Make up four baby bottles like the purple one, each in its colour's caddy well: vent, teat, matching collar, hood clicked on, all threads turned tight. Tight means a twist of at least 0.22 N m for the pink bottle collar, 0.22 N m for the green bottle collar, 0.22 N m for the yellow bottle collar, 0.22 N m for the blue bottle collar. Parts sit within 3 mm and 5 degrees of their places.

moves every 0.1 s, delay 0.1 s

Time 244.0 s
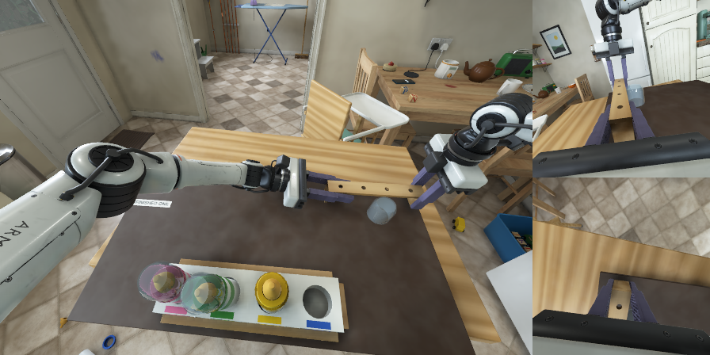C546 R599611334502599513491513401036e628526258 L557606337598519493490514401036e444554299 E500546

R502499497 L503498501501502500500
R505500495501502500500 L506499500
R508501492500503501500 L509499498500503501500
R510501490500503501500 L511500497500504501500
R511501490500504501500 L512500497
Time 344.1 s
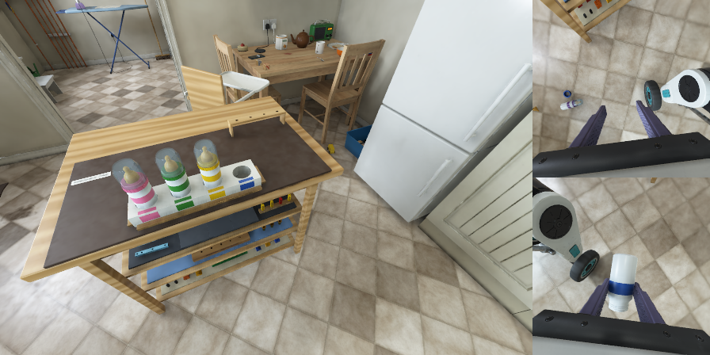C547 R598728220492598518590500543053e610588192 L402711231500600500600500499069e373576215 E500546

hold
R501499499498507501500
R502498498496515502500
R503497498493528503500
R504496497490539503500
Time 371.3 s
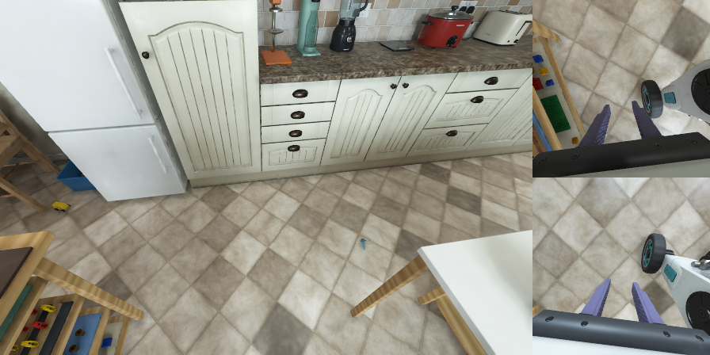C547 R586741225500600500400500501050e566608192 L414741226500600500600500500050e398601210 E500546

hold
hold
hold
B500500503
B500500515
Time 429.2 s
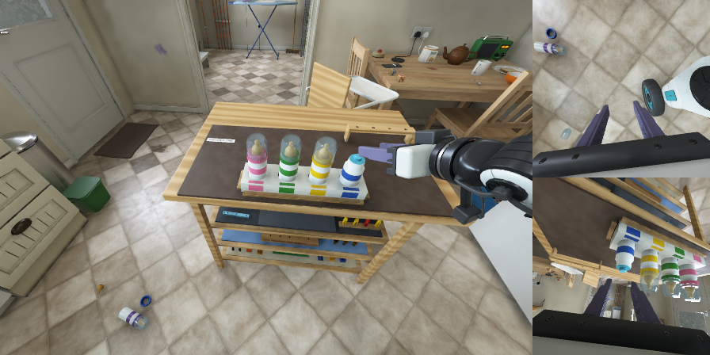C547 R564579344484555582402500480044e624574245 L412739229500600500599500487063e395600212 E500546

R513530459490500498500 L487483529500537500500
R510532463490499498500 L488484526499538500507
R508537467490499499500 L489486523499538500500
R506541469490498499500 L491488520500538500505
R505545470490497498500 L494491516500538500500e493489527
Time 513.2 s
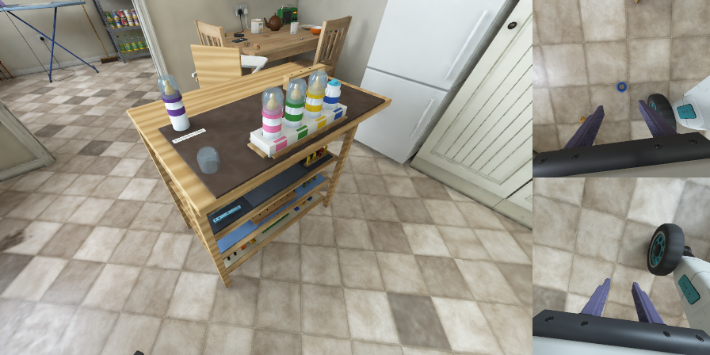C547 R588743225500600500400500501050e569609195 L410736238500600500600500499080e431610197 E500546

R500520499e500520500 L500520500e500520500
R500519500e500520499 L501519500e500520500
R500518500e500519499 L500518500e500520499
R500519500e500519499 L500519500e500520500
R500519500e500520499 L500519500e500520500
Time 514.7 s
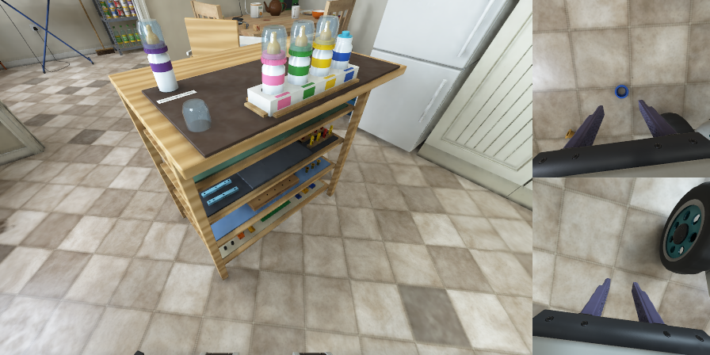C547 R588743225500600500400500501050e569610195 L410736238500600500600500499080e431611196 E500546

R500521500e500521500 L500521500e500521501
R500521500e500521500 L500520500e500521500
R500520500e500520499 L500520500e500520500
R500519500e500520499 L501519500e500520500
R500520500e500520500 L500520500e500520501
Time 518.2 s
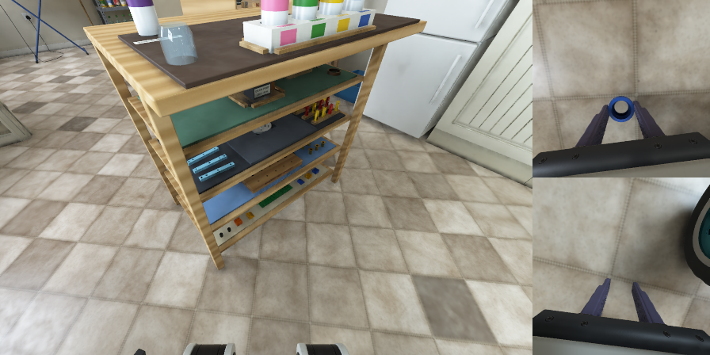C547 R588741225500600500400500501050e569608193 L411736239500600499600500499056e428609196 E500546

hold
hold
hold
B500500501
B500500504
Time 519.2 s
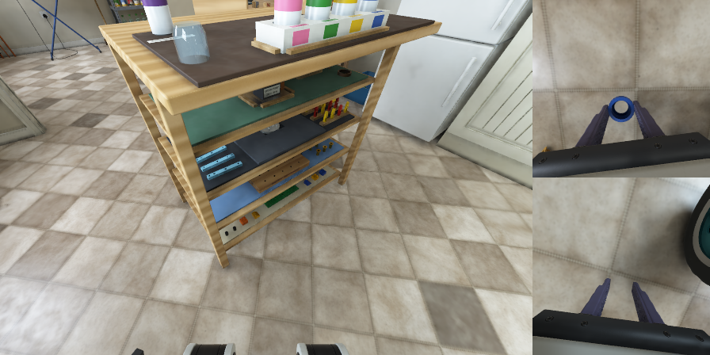C547 R588741225500600500400500501050e569608193 L411734239500600499600500499056e428608194 E500546

B500500532
B500500536
L499500499 B500500540
B500500544
R500500501 B500500548
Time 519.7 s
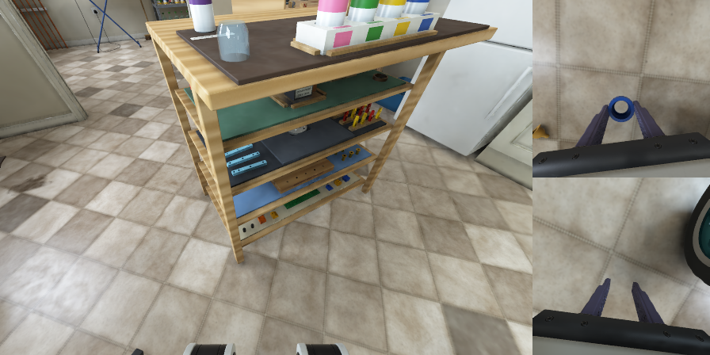C547 R588741225500600500400500501050e569608193 L411734239500600499600500499056e428608194 E500546

B500500552
B500500555
B500500559
B500500562
B500500565
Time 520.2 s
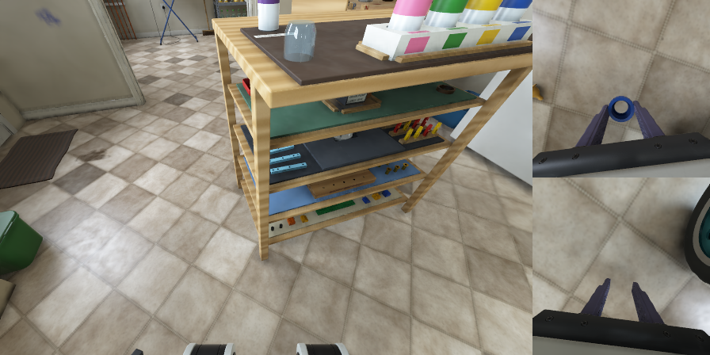C547 R588741225500600500400500501050e569608193 L411734239500600499600500499056e428608194 E500546

B500500568
B500500571
B500500574
B500500576
B500500578
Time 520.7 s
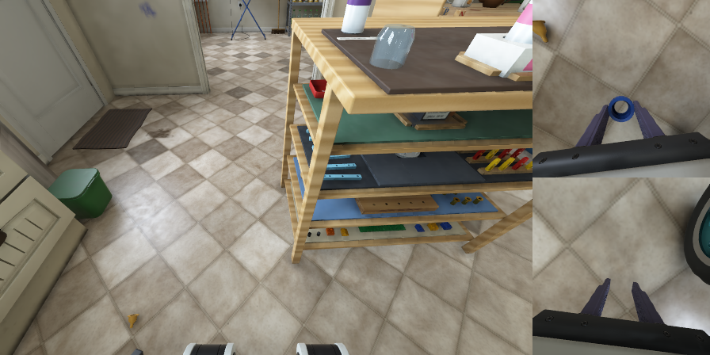C547 R588741225500600500400500501050e568608191 L411734239500600499600500499056e427608196 E500546

B500500580
B500500582
B500500583
B500500584
B500500585
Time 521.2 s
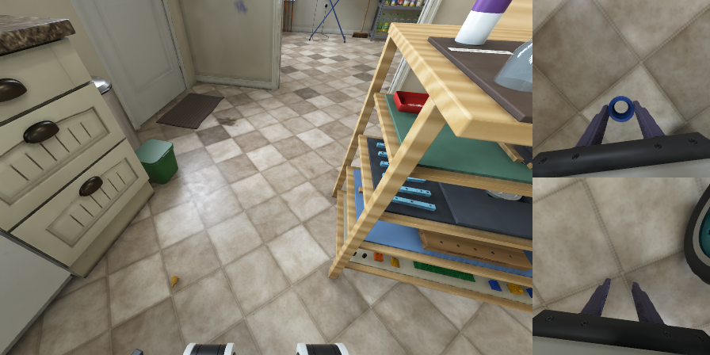C547 R588741225500600500400500501050e568608191 L411734239500600499600500499056e427608196 E500546

B500500586
B500500587
B500500587
B500500587
B500500586
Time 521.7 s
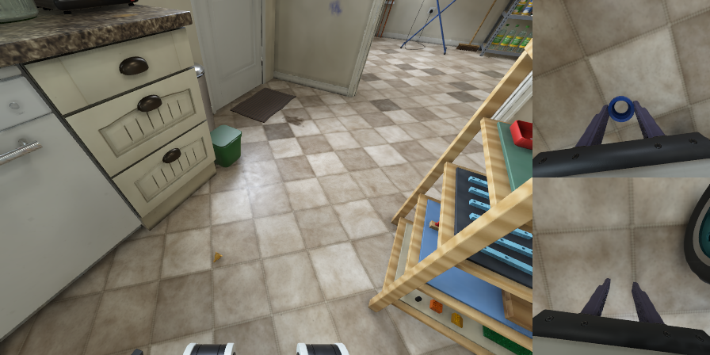C547 R588741225500600500400500501050e568608191 L411734239500600499600500499056e427608196 E500546

B500500586
B500500585
B500500584
B500500583
B500500581
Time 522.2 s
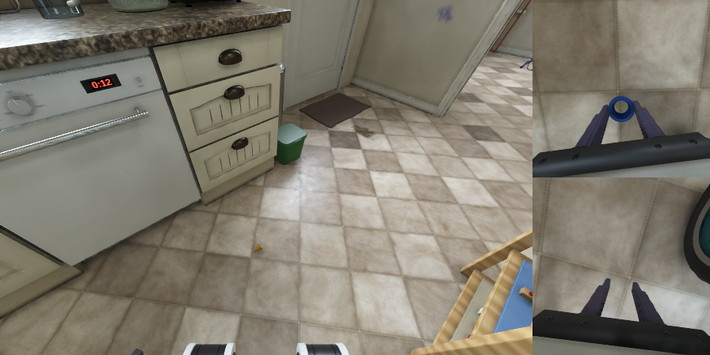C547 R588741225500600500400500501050e569608193 L411734239500600499600500499056e428608194 E500546

B500500579
B500500578
B500500576
B500500573
B500500570
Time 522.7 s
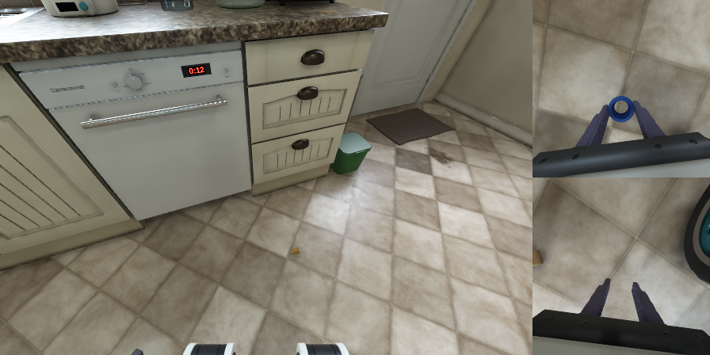C547 R588741225500600500400500501050e569608193 L411734239500600500600500499056e428608194 E500546

B500500567
B500500564
B500500561
B500500558
B500500555
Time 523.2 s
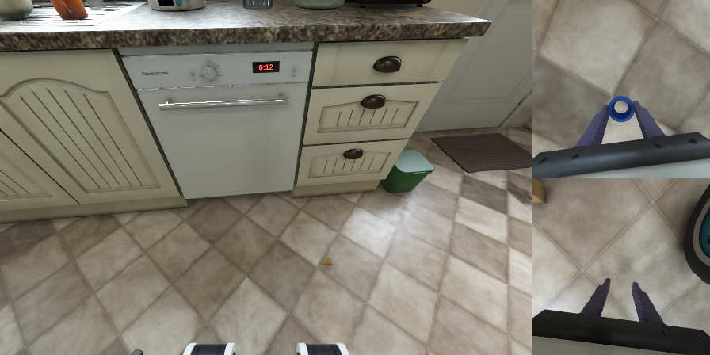C547 R588741225500600500400500501050e569608193 L411734239500600500600500499056e428608194 E500546

B500500551
B500500547
B500500542
B500500538
B500500534
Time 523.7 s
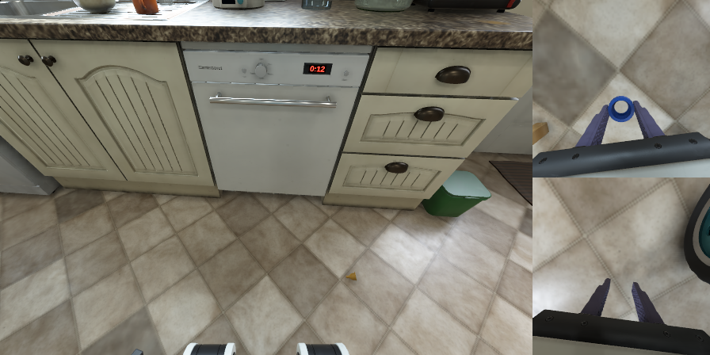C547 R588741225500600500400500501050e569608193 L411734239500600500600500499056e428608194 E500546

B500500530
B500500526
B500500522
R500500499 B500500517
L501500501 B500500512
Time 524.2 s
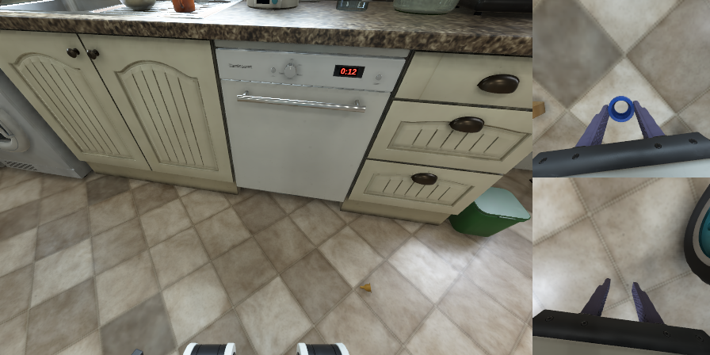C547 R588741225500600500400500501050e569608193 L411734239500600500600500499056e428608194 E500546

B500500507
hold
B505500500
B515500500
B526500500
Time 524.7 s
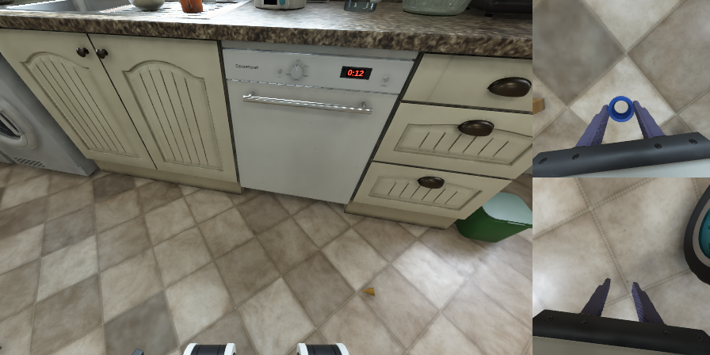C546 R588741225500600500400500501050e569608193 L411734239500600500600500499056e428608194 E500546

B535500500
B544500500
B552500500
B558500500
B562500500
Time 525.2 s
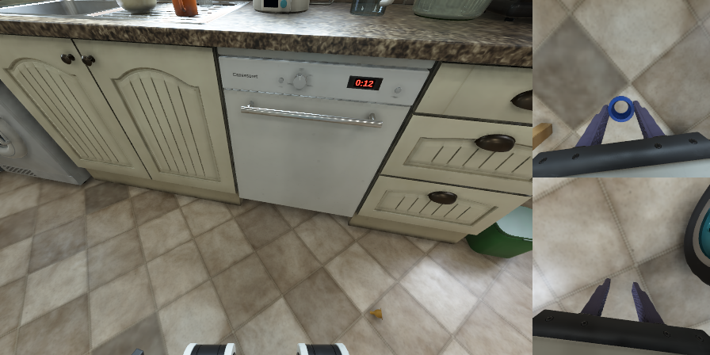C546 R588741225500600500400500501050e569608190 L411734239500600499600500499056e428608191 E500546

B565500499
B567500499
B567500500
B565500500
B561500500
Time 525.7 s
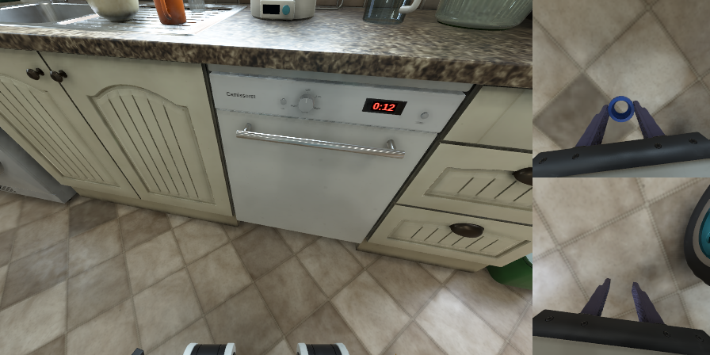C547 R588741225500600500400500501050e569608189 L411734239500600499600500499056e428608191 E500546

B556500500
B550500500
B542500499
B532500499
B522500500
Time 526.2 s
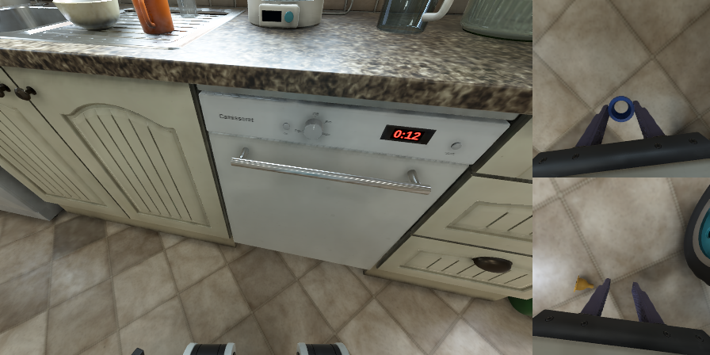C547 R588741225500600500400500501050e569608191 L411734239500600499600500499056e428608192 E500546

B513500500
hold
hold
hold
hold
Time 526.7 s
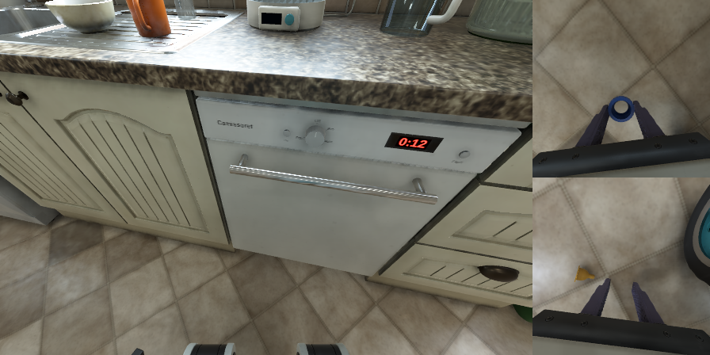C547 R588741225500600500400500501050e569608193 L411734239500600499600500499056e428608194 E500546

hold
R502499499499498500500
R504497499497495501500
R508495498493491501500
R511493497491488502503
R512491497490487502500
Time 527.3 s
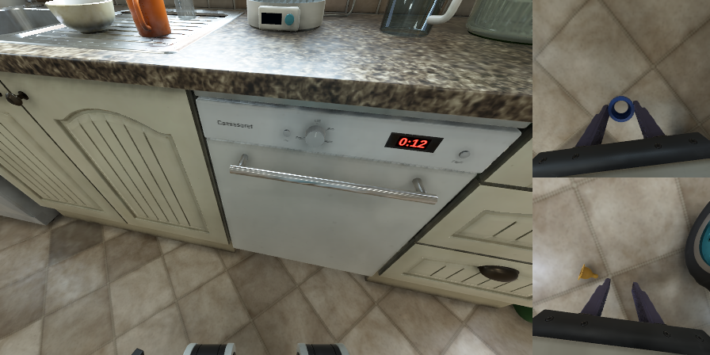C547 R591739224499600491401498488050e573608194 L411734239500600499600500499056e428608194 E500546

R512492497490488502500e524498509
R508495498493492501500e528496508
Re526494505
Re523493505
Re522493506
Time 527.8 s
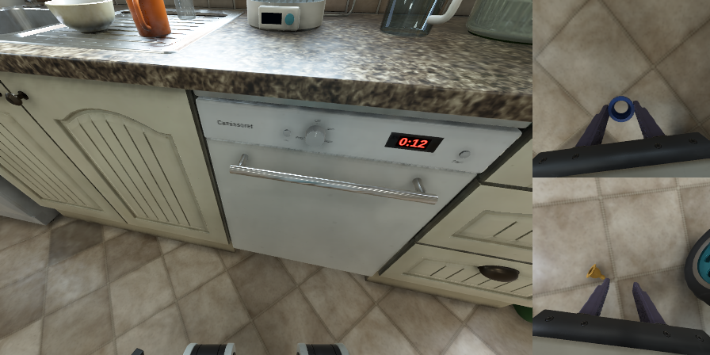C547 R594737223499598481403495477053e586606198 L411734239500600499600500499056e428608194 E500546

Re522493507
Re521493509
Re520493511
Re519494512
Re518494513
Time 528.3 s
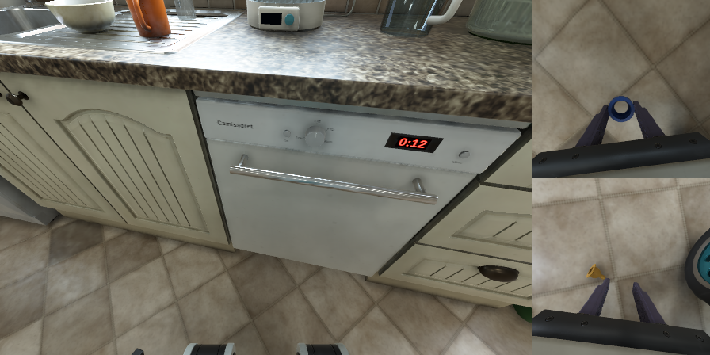C547 R594737223499598481403495477053e597603203 L411734239500600499600500499056e428608194 E500546

Re516494514
R499500500e515494515
R499500500500500501500e513495516
Re512495516
Re511495517
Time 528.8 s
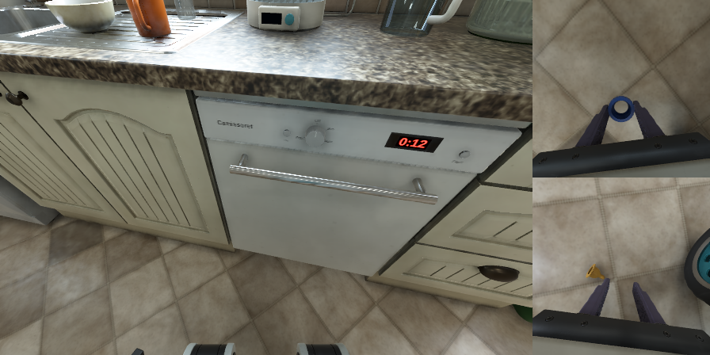C547 R594737223499598482403494477053e603600209 L411734239500600499600500499056e428608194 E500546

Re509496518
Re508496518
Re507496518
Re506497518
Re504497518
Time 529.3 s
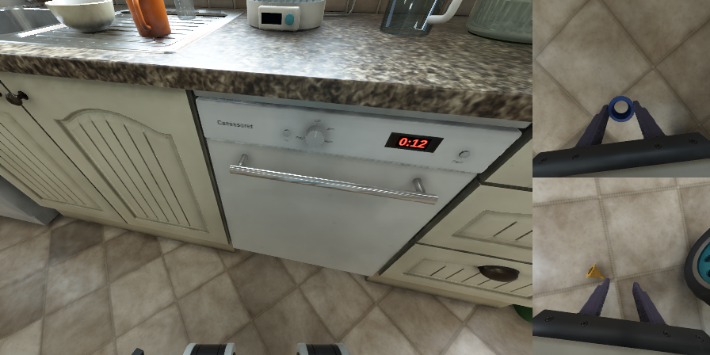C547 R594737223499598482403494477053e608598219 L411734239500600499600500499056e428608194 E500546

Re503497518
Re502498518
Re501498518
R502498499498497500500e500497519
R508495497494492501500
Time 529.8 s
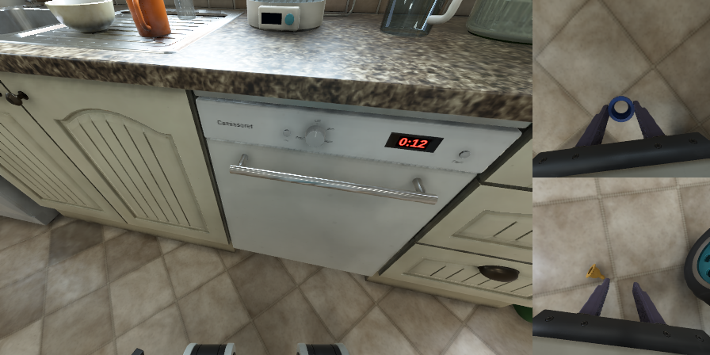C547 R594737223499598481403494476053e609597228 L411734239500600499600500499056e428608194 E500546

R512493497491488501500
R512494497492485501500
R511496498494484500500
R512498498496483498500
R512500500498483497500
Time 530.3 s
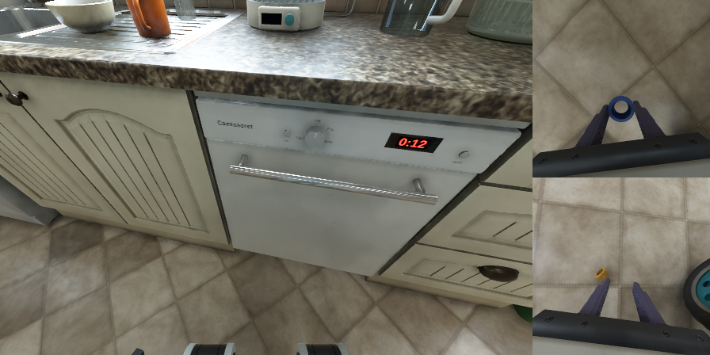C547 R601734222506595470413490451053e609596237 L411734239500600499600500499056e428608194 E500546

R511501499498483497500
R511500500498483497500
R511500500498483497500
R511501500499483497500
R512500500499483497500
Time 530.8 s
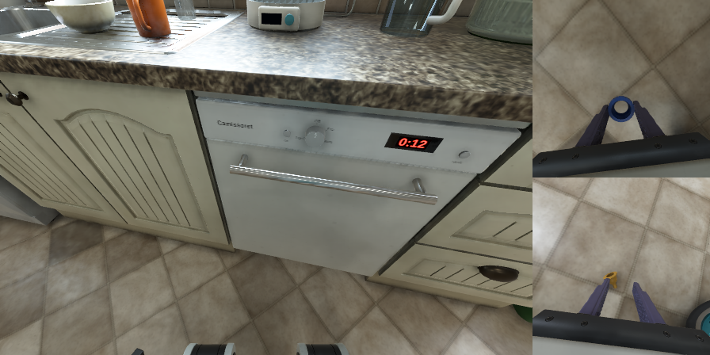C547 R607734221521593471433492426053e607597238 L411734239500600499600500499056e428608194 E500546

R511500500499483497500
R509501501499483498500
R507502501500483499500
R504504501503484500500
R501505502505485502500
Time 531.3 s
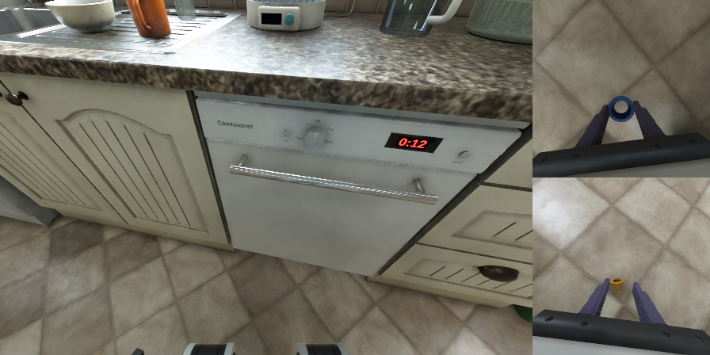C547 R612735222531593480460494409053e605599238 L411734239500600499600500499056e428608194 E500546

R500504502505487503500
R498503501504489502500e497502504
R496503500503491501500e488504520
R498502502502494501500e482504529
R502500501501496501500e481503528
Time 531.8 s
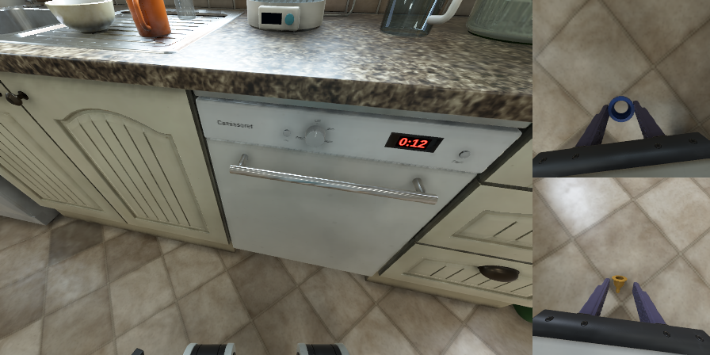C547 R611737222531595493479499402053e601600243 L411734239500600499600500499056e428608194 E500546

R503499502500498500500e484502521
R502499501e492501511
Re497500503
hold
R500500500
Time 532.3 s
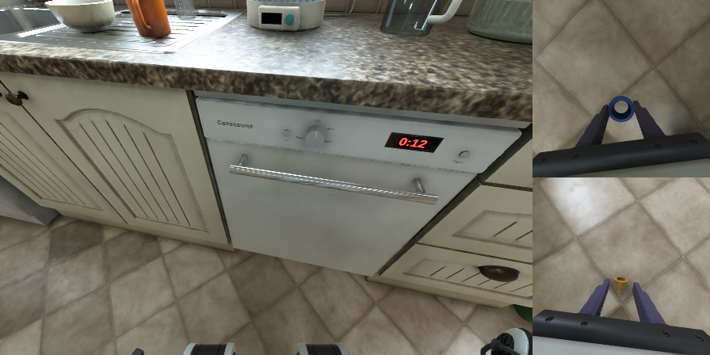C547 R611737223531595493480500402053e597601248 L411734239500600499600500499056e428608194 E500546

hold
hold
R501501500
hold
R500501499
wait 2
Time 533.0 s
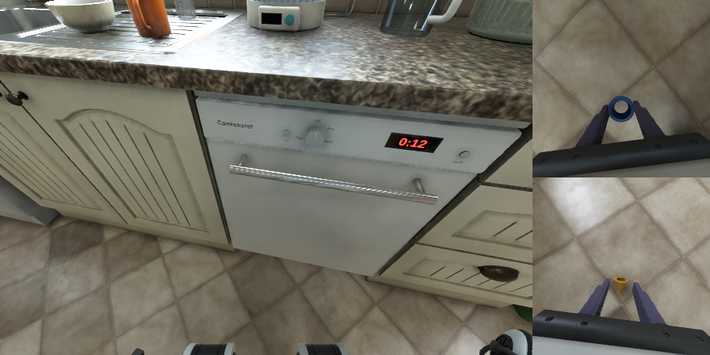C547 R612737223531595493480499402053e596601248 L411734239500600499600500499056e428608194 E500546

R501516500e490511484
R502529500501501500500e478521470
R501524499e477519472
R500514501e484511481
R499507501e492506489
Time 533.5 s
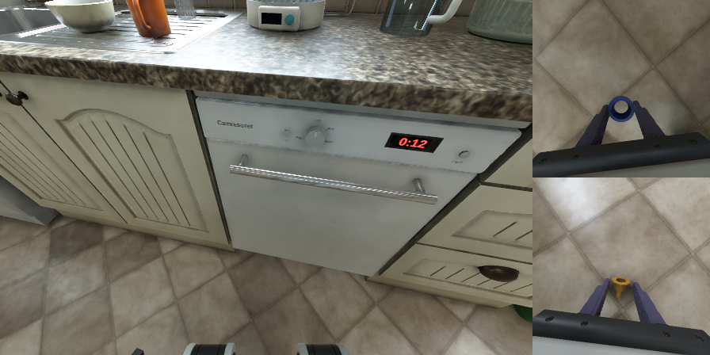C547 R612747223531595494479500402053e588608237 L411734239500600499600500499056e428608194 E500546

R499503500e497502494
hold
hold
hold
R500500500500500500466
hold
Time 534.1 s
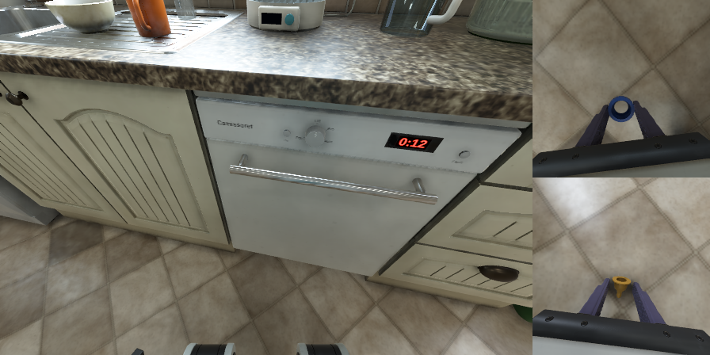C547 R612747223531595494479500402053e587609236 L411734239500600499600500499056e428608194 E500546

hold
hold
hold
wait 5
R500499500
hold
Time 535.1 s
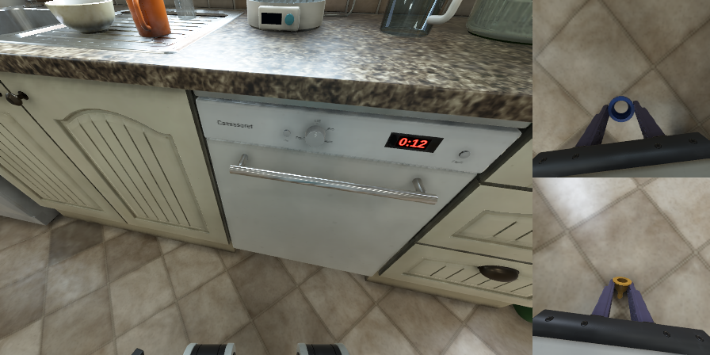C547 R612747223531595494479500402029e587609236 L411734239500600499600500499056e428608194 E500546

R500499501
hold
hold
hold
R500498500e500498500 L500498500
R500495500e500495500 L500494500e500494500
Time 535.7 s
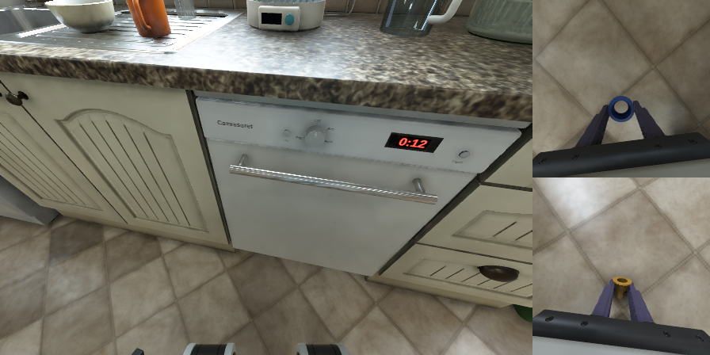C547 R612747223531595494479500402029e588608236 L411734239500600499600500499056e428608194 E500546

R500490500e500491500 L500490500e500490500
R500487500e499487499 L500487500e500487501
R500483500e499483499 L500484500e500483501
R499480499e501480501 L500480500e500480500
R500476500e506476504 L500476500e500478497
